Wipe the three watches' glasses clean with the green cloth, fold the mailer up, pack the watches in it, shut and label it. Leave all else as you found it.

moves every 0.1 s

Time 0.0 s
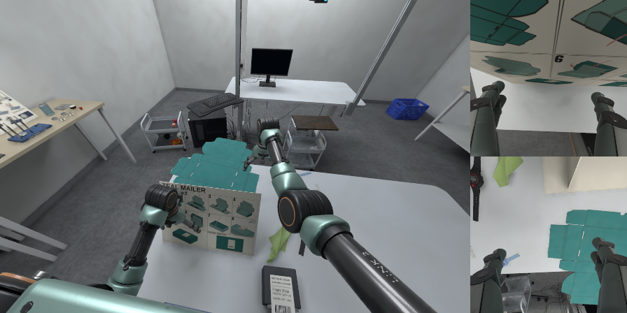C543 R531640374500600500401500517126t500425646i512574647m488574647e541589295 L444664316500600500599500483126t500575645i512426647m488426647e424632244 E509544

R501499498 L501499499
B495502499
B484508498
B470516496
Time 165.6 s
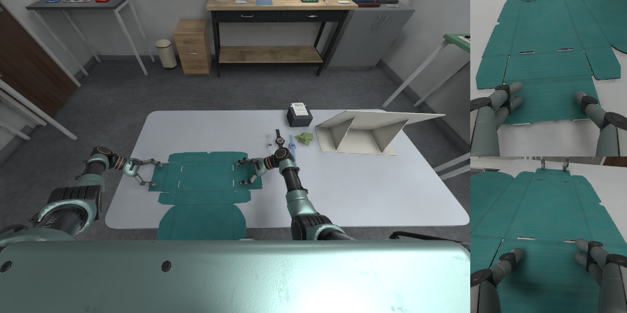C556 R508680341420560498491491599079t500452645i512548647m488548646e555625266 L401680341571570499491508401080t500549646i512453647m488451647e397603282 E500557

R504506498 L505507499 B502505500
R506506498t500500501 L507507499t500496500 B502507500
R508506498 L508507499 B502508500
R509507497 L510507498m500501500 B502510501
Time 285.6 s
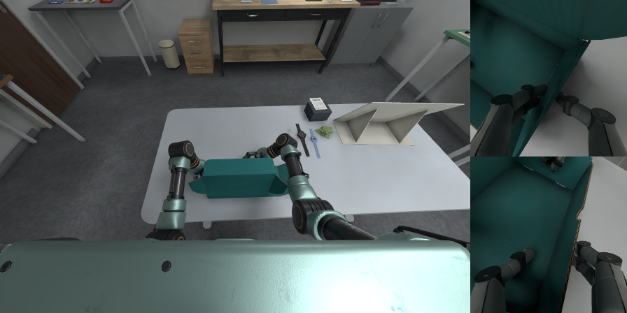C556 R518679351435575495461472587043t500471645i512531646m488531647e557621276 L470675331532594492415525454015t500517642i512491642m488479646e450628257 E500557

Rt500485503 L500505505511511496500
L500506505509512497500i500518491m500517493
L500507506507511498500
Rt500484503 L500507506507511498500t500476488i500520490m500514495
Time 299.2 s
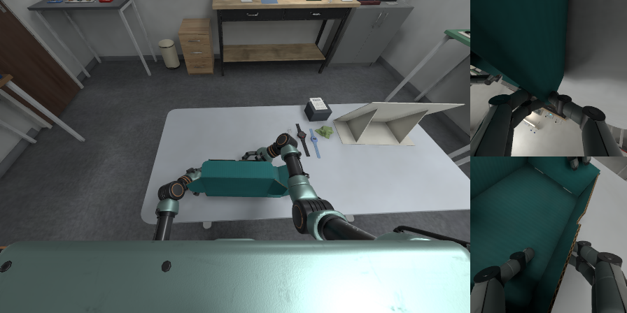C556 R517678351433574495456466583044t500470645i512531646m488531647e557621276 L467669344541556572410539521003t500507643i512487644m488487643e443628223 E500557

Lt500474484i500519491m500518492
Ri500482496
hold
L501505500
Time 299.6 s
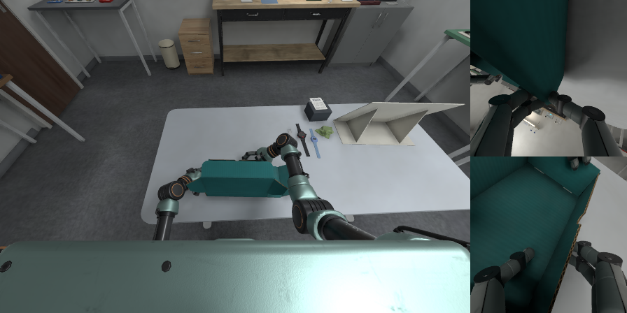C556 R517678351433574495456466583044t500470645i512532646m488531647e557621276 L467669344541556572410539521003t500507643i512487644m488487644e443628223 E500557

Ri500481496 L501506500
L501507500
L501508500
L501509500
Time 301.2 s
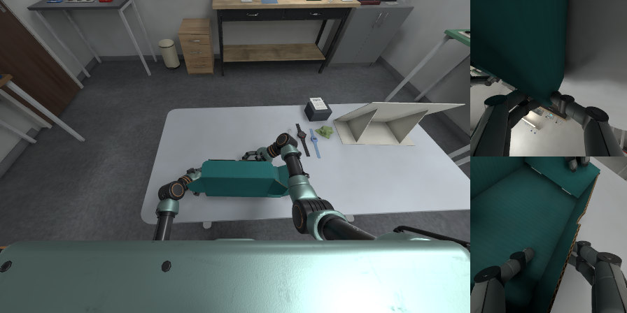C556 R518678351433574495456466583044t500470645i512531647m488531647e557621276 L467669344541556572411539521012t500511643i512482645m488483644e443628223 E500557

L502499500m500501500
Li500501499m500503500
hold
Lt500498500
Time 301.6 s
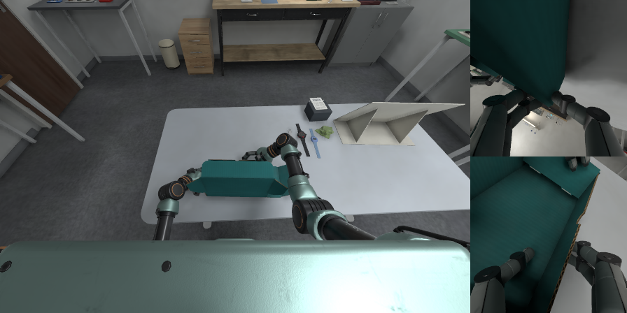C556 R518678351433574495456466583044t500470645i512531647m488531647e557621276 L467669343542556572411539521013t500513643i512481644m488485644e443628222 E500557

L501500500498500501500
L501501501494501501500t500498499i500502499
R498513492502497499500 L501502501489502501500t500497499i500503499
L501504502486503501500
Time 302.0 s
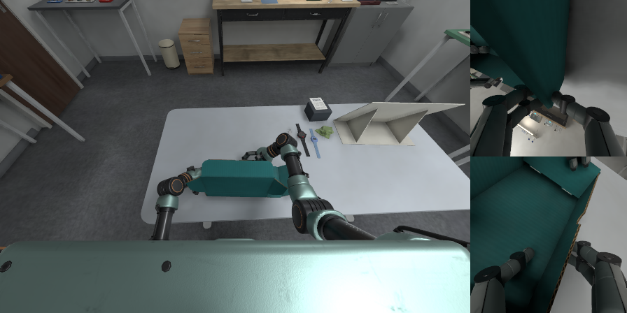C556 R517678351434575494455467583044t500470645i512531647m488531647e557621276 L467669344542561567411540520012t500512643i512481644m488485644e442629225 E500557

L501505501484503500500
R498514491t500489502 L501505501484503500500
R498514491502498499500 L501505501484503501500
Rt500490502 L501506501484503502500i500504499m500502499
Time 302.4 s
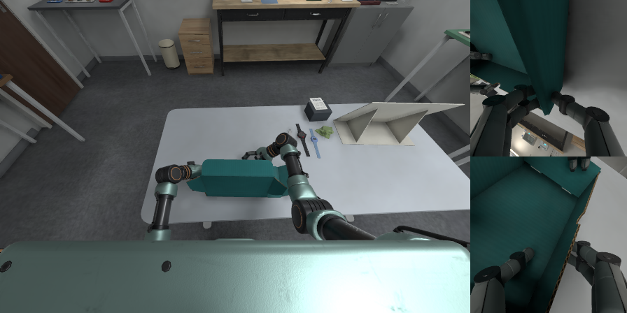C556 R517678351434575494455467583044t500469645i512530647m488531647e556621276 L467671344545573551411543516012t500511642i512481644m488484645e441630235 E500557

R497514492502497499500 L501506500484503501500
R497514492501497499500 L501507498484503501500t500498500i500504500m500503499
R498514492501497499500 L501508496484504501500m500504499
L501509494484504500500
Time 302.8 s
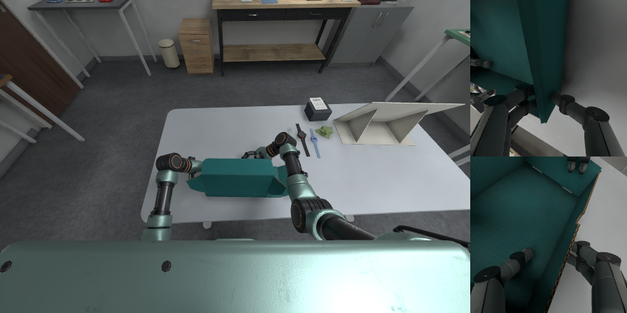C556 R517678351435576494455468583044t500469645i512530646m488531647e556620276 L467672343545584531411544510012t500512643i512482645m488483645e440630245 E500557

R498514491502497498500i500481495 L500509492483504500500m500505498
Rt500491502 L500508491483503500500i500503499m500506498
L500507491484503501500t500497499
R499514492501497499500i500482496 L500508490484504501500m500506498
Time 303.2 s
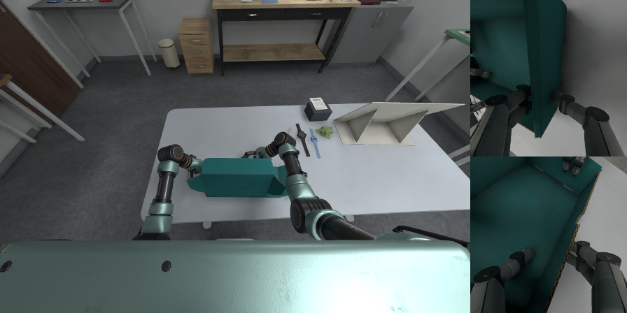C556 R517678350436577493454469583044t500469645i512529646m488531647e555620276 L467675340545588511411545505012t500512643i512483644m488483644e440629254 E500557

L501507491485504501500i500502499m500507498
R499514492t500492502 L501505493489503500500t500497499
Ri500483497 Lm500507498
Lt500496499i500501499m500507498
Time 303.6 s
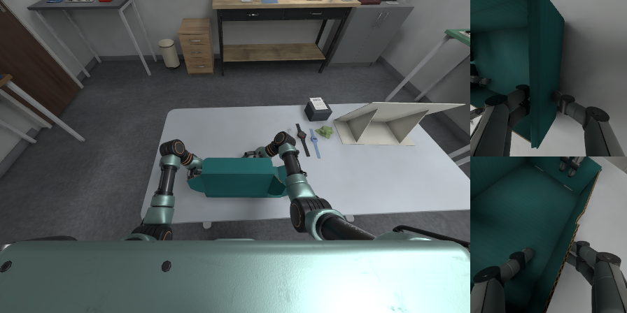C556 R517678350436577493453469583044t500468645i512529646m488531647e555620276 L467675339545589500411545502011t500512643i512483644m488484644e440627259 E500557

Rt500493502i500484497
Lm500508498
L501503497498500500500t500500499i500499499m500506498
Ri500485498 L500503497493499498500t500506501i500495501m500503500
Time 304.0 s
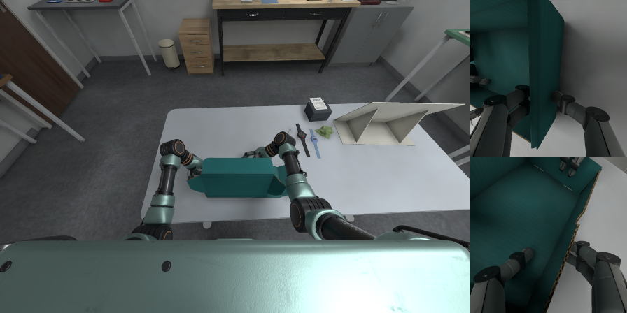C556 R517678350436577493453469583044t500469645i512529646m488531647e555620277 L467676339545589498411545502012t500512643i512482644m488484644e440627260 E500557

L500504496488499497500t500509501i500493502m500501500
Rt500493502i500485498 L500504497485498496500t500510502i500495503m500499501
Ri500485498 L499503497484498496500i500499502m500498501
Ri500486498 L498502498484499496500t500503501m500498501
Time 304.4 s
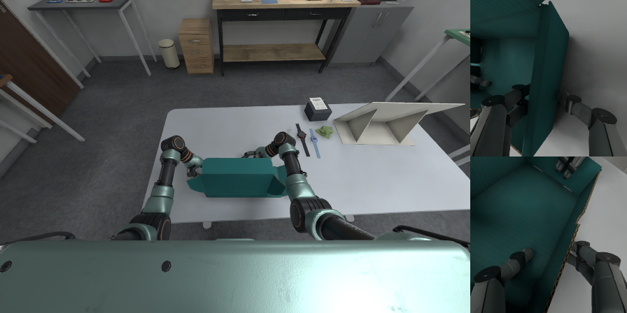C556 R517678350436576493453469583044t500469645i512529646m488531647e555620277 L467677337550585481413549490027t500523645i512477646m488480646e438625267 E500557

Rt500494502 L499502498485499497500t500501501i500502500m500499501
Rt500494501 L500502499485499497500m500500501
L500502498486499496500t500497500i500504500
Ri500486498 L499502499491499498500t500495500i500505500
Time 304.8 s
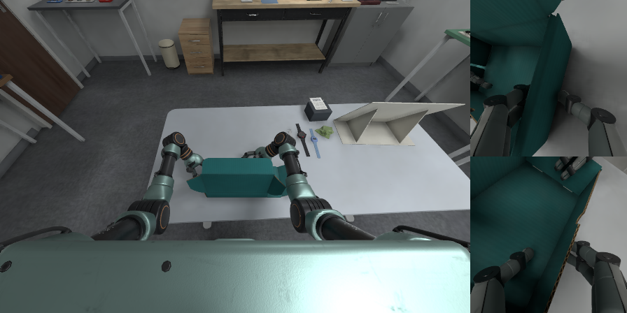C556 R517678350436576493454469583044t500469645i512530646m488531647e555620276 L467677336554576466416550479026t500522645i512479646m488478648e437621276 E500557

Ri500487498 L498502499m500501499
L498502500t500496500i500499500
L498502500500500500500t500495500i500499500
L499502500
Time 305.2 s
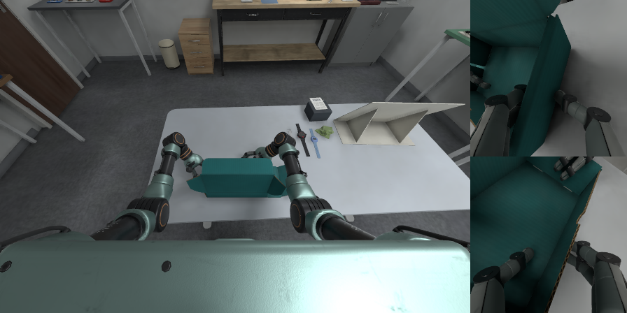C556 R517678350436576493454469583044t500469645i512530646m488531647e555620276 L467678335554576465416550478022t500517645i512479647m488477647e436620278 E500557

Ri500487498 L499502501t500501500i500501500
L499503501t500489495i500511496m500512496
Rt500494502i500488498 L500504500t500477488i500521492m500521492
L500505500t500470482i500526488m500527489
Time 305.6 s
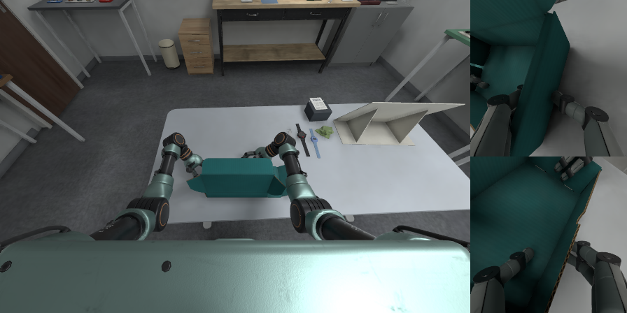C556 R517678350436576493454469583044t500469645i512530646m488531647e555620276 L467679336554576465416549478011t500512643i512484645m488483645e436620278 E500557

L501505500i500522490m500522491
Lm500520493
Ri500487499 Lm500518493
Rt500492503
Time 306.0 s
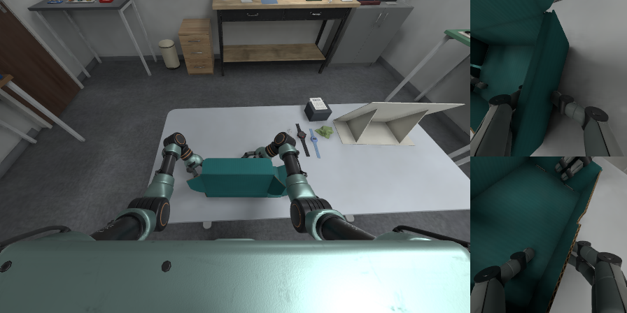C556 R517678351436576493454469583043t500470645i512531646m488531647e555620277 L467679336553577465415549479007t500510642i512487644m488486643e437620279 E500557

hold
hold
hold
Rt500491502 L501506500
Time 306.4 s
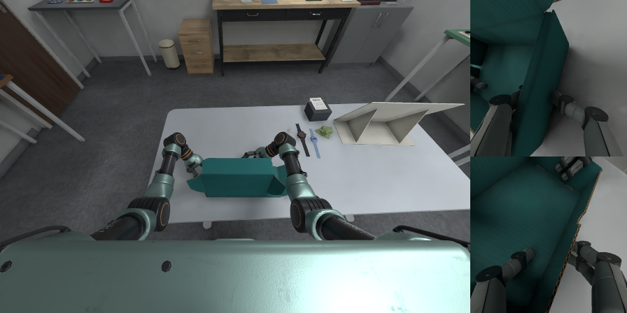C556 R517678351436577493453469583043t500470646i512531647m488531647e555620277 L467679336553577465415548479007t500510642i512487644m488486643e437620279 E500557

L501507500
Rt500491501 L501508500
L501510500m500519493
Rt500490501i500486498 L501511500
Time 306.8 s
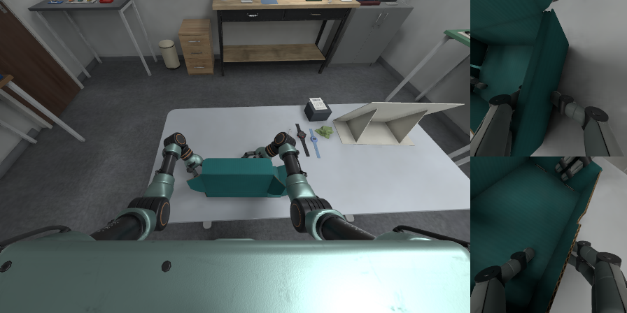C556 R517678351436577493454468583043t500470645i512531647m488531647e555620277 L467680336553577465415549480006t500510642i512487644m488486643e437620279 E500557

R498514494501498498500 L501512500
hold
hold
Rt500490502 L502513500
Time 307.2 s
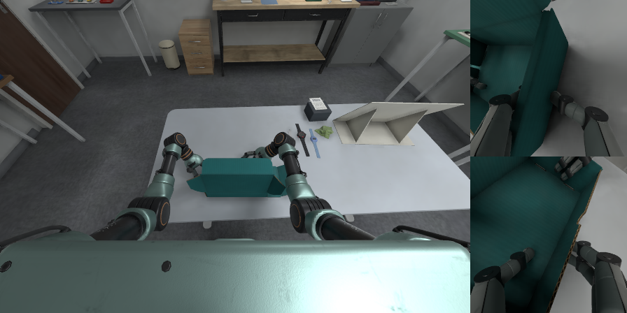C556 R517678351436577494454468583044t500470645i512531646m488531647e555620277 L466680337552578465415549480006t500510642i512487644m488486643e437620280 E500557

L502514500
L503515500
hold
L504516500
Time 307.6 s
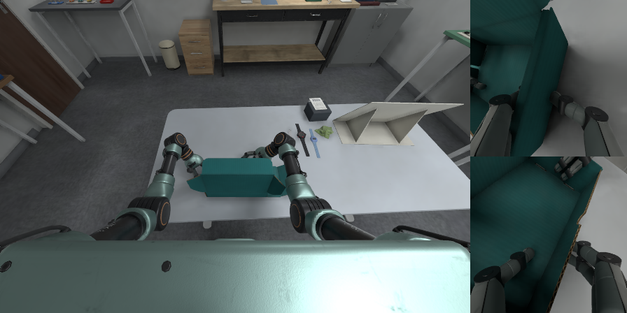C556 R517678352436577494454468583044t500470645i512531646m488531647e555620278 L467680337552578466415548481006t500509641i512487644m488486643e437620280 E500557

L504517500
Rt500489502
hold
Ri500486498
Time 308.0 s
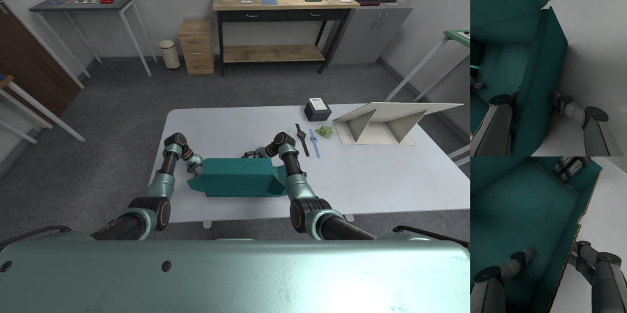C556 R517678352437577494454468583044t500470645i512531646m488531647e555620278 L467680337552578466415548481006t500509641i512487644m488485643e437620280 E500557

hold
Lt500478488i500518492m500518494
Lt500483492i500514495m500514497
L504516500t500486494i500511496m500511498
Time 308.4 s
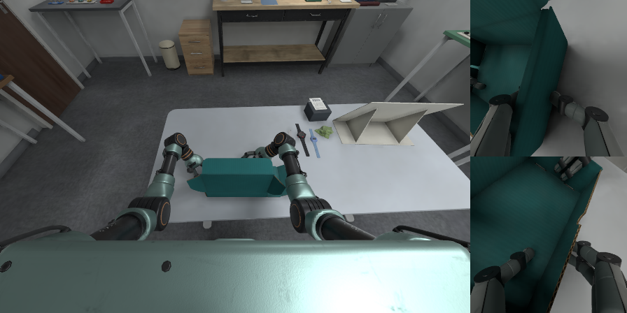C556 R517678352437577494454468583044t500470645i512531646m488531647e555620278 L467680337552578466415548481006t500509641i512487644m488485643e437620280 E500557

Lt500488496i500509497m500509499
L503515500t500490497i500508498m500509499
Lt500491497i500507498m500509499
L503514500i500507498m500509499
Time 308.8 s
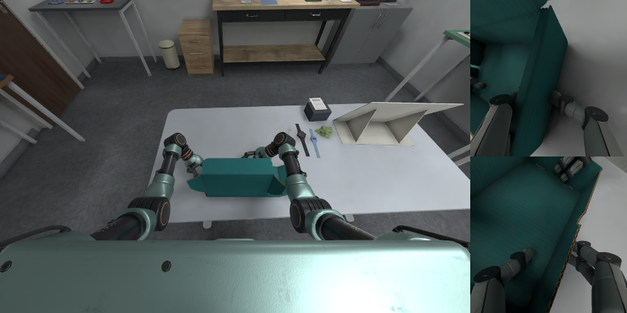C556 R517678352437577494454468583044t500470645i512531646m488531647e555620278 L467680337552578466415549481008t500509642i512487645m488481645e437620280 E500557

Lt500492498i500506498
R499514494t500488503 Lt500493498m500509498
Li500505498
Lt500493498
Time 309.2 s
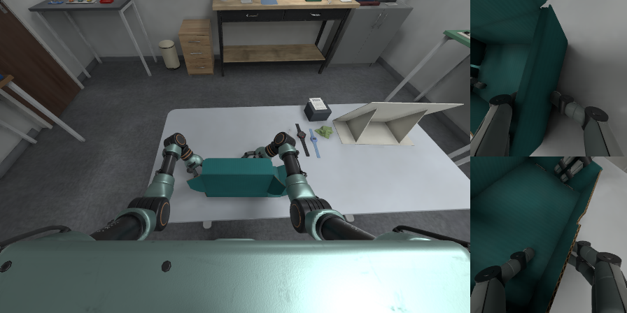C556 R517678351437577494454468583044t500470645i512531647m488531647e555620278 L467680337553578466415549481009t500510642i512486645m488481645e437620280 E500557

Rt500488502 Lt500495498i500504498m500507499
L503512499t500498500i500501500m500503500
L502510499t500501500i500499500m500500501
L502507500t500502500i500498500m500499500
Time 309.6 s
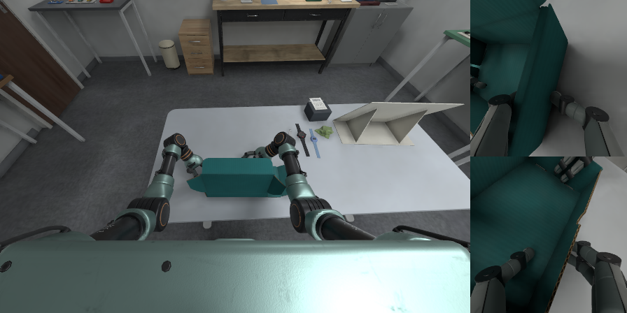C556 R517678351437577493453469583044t500470646i512531647m488531647e555620277 L467680337553578466415550480013t500510642i512484646m488476645e437620279 E500557

L501505500t500504501i500497500m500499500
L501503499t500504501i500497500m500499500
Rt500488501 L500501499t500512502i500493500m500497500
Rt500489501 L500499500t500515503i500492500m500495501
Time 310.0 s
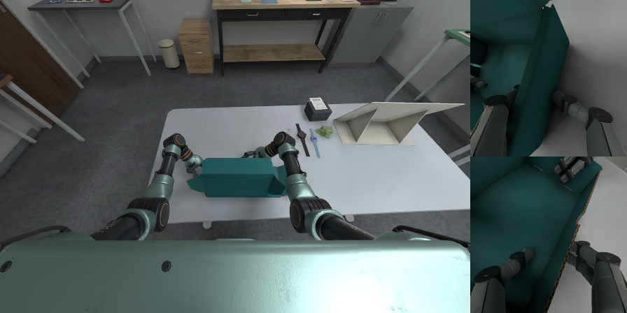C556 R517678351437577493453469583044t500469645i512530646m488531647e555620277 L467680336554577466416550479023t500515642i512477646m488473645e436620278 E500557

L499498500t500518504i500493500m500495501
Ri500488498 Lt500517504m500496501
Lt500517504
Lt500516504
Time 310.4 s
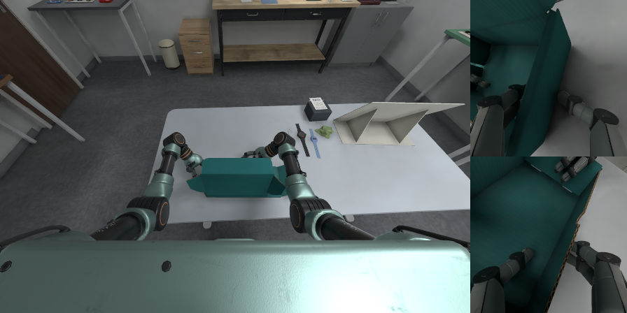C556 R516678351436577493453469583044t500469645i512529646m488531647e555620277 L467679336554576465416550478036t500523644i512472646m488467647e436620279 E500557

Rt500490502 Lt500516504i500501500m500501500
Ri500489498 Lt500516504i500502501
Lt500517503i500503500m500502500
Lt500506503i500504500m500500501
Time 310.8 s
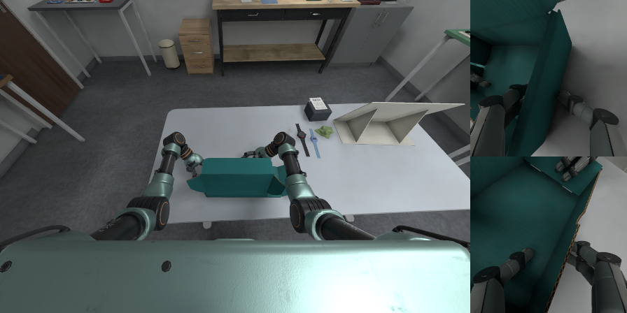C556 R516678351436577493453469583044t500469645i512530646m488531647e555620277 L467678337554576465416550478037t500524644i512473647m488468647e436620279 E500557

Rt500491502i500489499 L497503496498500501500t500501501i500503499m500503500
L497502494496500501500t500489497i500511497m500511497
L499499492494501501500t500478491i500520493m500521494
Ri500490499 L500497493494501501500t500471485i500526490m500526491
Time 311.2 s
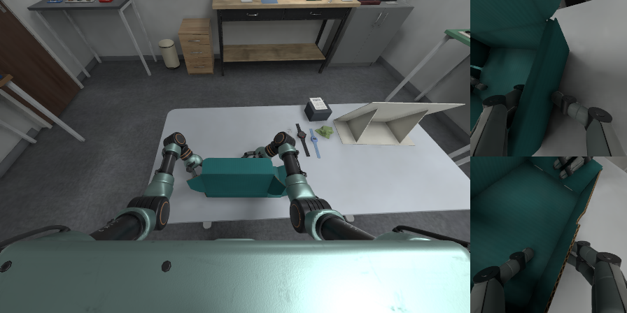C556 R517678350437577493453469583044t500469645i512530646m488531647e555620276 L467679334553575461415548476018t500513642i512480645m488477645e437619279 E500557

L500495494495501501500t500482490i500518493m500517494
L500494494495501501500t500487494i500516495m500512497
L500493494495501501500t500492498i500510498m500505500
L500492495495501501500t500498501i500505499m500500501
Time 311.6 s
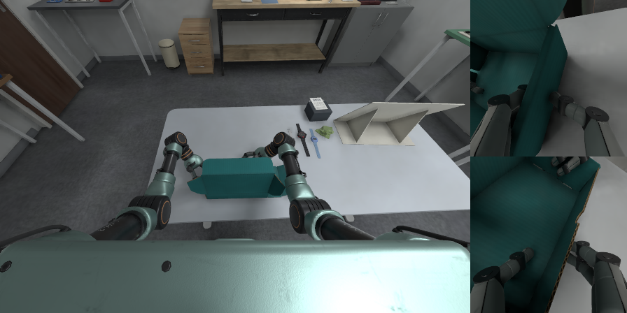C556 R516678350437577492453470583044t500469645i512529646m488531647e555620276 L466677331551574455414543473008t500509641i512485645m488483644e438619279 E500557

Ri500491499 L500495497496501500500t500504503i500501500m500495502
Rt500491502 L501500498t500508504i500498501m500493502
Ri500491499 L501504499i500498500
L500506500t500505502i500499500
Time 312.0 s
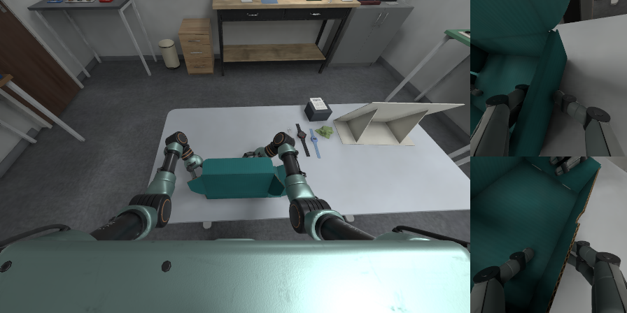C556 R516678350437577492453470583044t500469645i512530647m488531647e555620276 L467677331550572453414542473019t500515645i512481647m488477646e438619281 E500557

Rt500491503i500491499 L500506501t500507501i500498500m500502500
Ri500492499 L500506501
L500506500
L500506500m500504500
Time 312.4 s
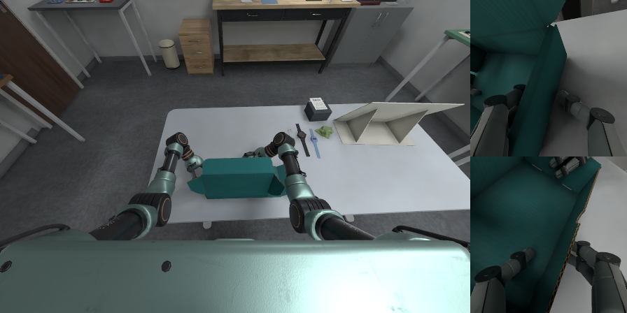C556 R516678350437577492452470583043t500470645i512530647m488531647e555620277 L467679331551573453414543473027t500522646i512478647m488476647e438618282 E500557

L499506500m500505500
hold
Rt500490502 Lm500506499
Ri500491498 Lt500502500m500507499
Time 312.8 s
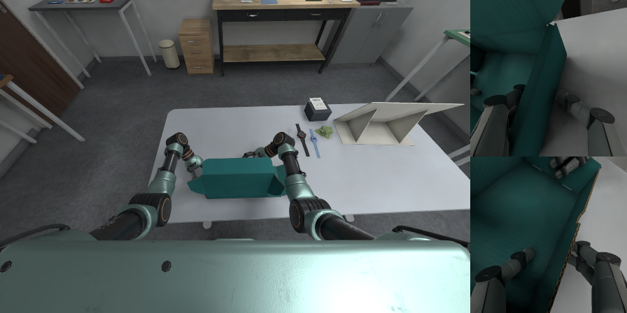C556 R516678350437577492453469583043t500470645i512531647m488531647e555620277 L467679332550573454414543474027t500521645i512478647m488476647e438618282 E500557

Li500501500
L499508499m500507499
L499509499t500499501i500503500m500503500
L499509499t500496499i500505498m500506498
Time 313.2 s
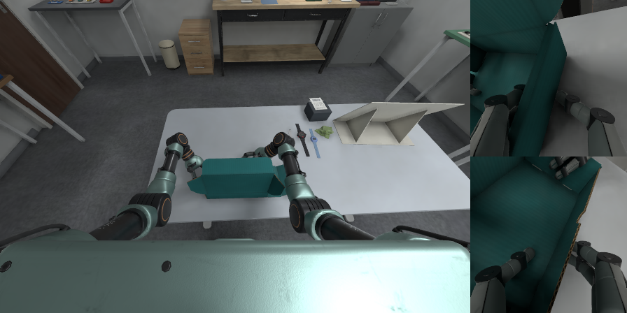C556 R516678350437577492452469582043t500470645i512531647m488531647e555620277 L467679332550573454414543474024t500519645i512479647m488476647e438618282 E500557

Rt500489502 L499509499t500488496i500511496m500513496
Lt500481491i500517493m500519493
Lt500485493i500514495m500516495
Lt500492497i500506498m500508498
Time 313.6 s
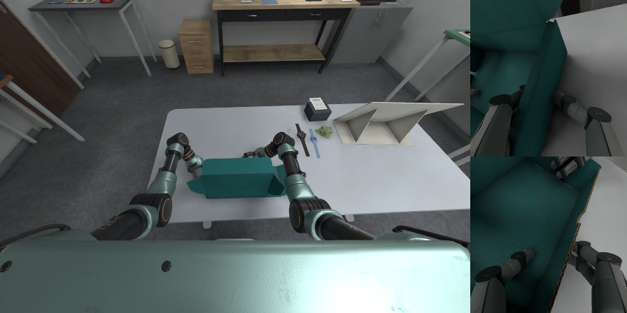C556 R516678350437577492453469582043t500470645i512531647m488531647e554620277 L467680332549574455413543475010t500514643i512489643m488484643e438618282 E500557

Rt500488502 Lt500494498i500502500m500505500
Ri500490498 Lt500495498i500501500m500504500
L497508498t500493497i500503499m500506499
Lt500484492i500510496m500514496
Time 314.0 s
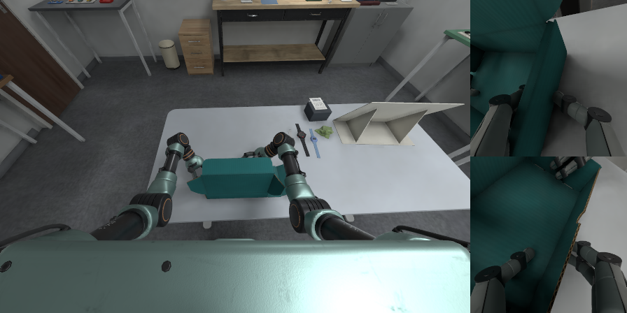C556 R516678350437577492453469582043t500470645i512531646m488531647e554620277 L467680332549574455413543476012t500514643i512487644m488482644e438618282 E500557

Lt500481490i500513494m500517495
Rt500488501 Lt500481490
Lt500482491m500514496
Lt500483491i500510495m500512497
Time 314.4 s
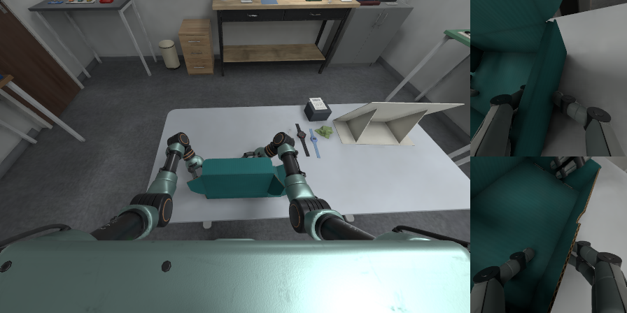C556 R516678350437577492453469582043t500470644i512530646m488531647e554620277 L467680332548575455412542476008t500513642i512489643m488487642e439618282 E500557

Rt500488502 Li500510496
Lt500484492i500509496m500510498
hold
Rt500488503 Lt500488494i500507497m500508498
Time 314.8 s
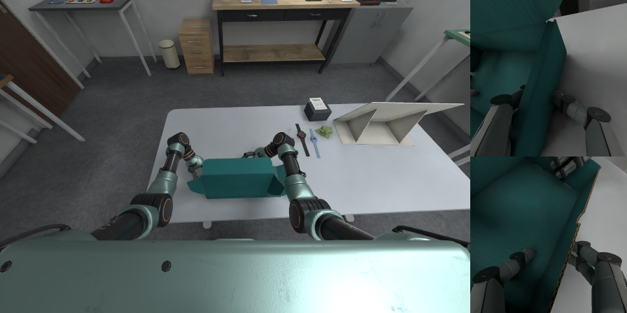C556 R516678350437577493453469582044t500470644i512530646m488531647e554620277 L467680332548575455412542476008t500513642i512489644m488486643e439618282 E500557

Ri500491499 L496508498t500496498i500502499m500503499
L495508498t500501500i500499500m500499500
L494508498t500502500i500498500m500499500
L493508498t500503500i500498500m500500499
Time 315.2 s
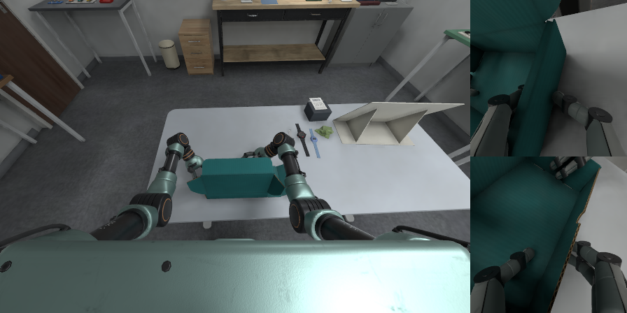C556 R516678350437577492453469582043t500470645i512531646m488531647e554620277 L466680332549574455413543476015t500515642i512485644m488480643e438618282 E500557

L492507498t500502500m500503499
L492507498
L493508499i500503499m500507500
Rt500487503 L493509499i500504498m500508499
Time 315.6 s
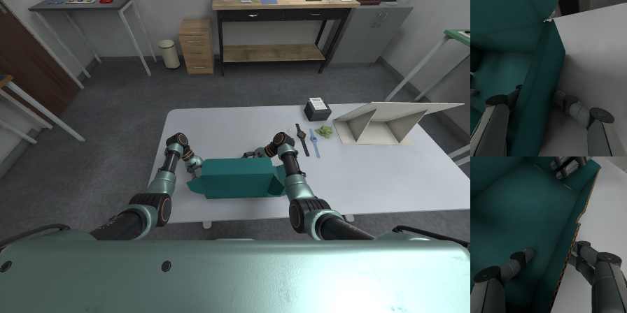C556 R516678350437577492453469582043t500470645i512531647m488531647e554620277 L466680332550574455413543476019t500516642i512482645m488477643e437618282 E500557

L492510498i500505498m500510499
L492510498i500506498m500511499
Li500506498m500512498
Lm500513498
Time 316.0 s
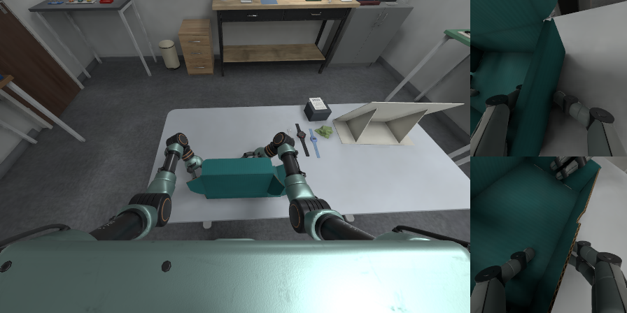C556 R516678350436577492453469582043t500470645i512531647m488531647e554620277 L466680332549574455413543476018t500516642i512483645m488478643e437618282 E500557

Rt500486502i500490498 Li500507498m500514498
Lm500514498
Ri500489498 L492511498i500507497m500514497
L493511498
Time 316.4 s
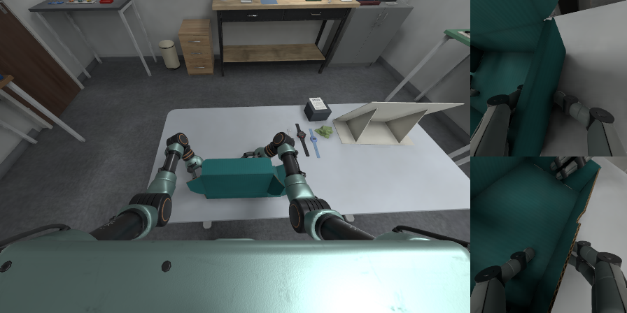C556 R515678350436577492453469582043t500470645i512531647m488531647e554620277 L466680332549575455413543477016t500516642i512485644m488481643e437618282 E500557

L494511498m500513497
L495511497m500513497
Rt500485502 L496511497
hold
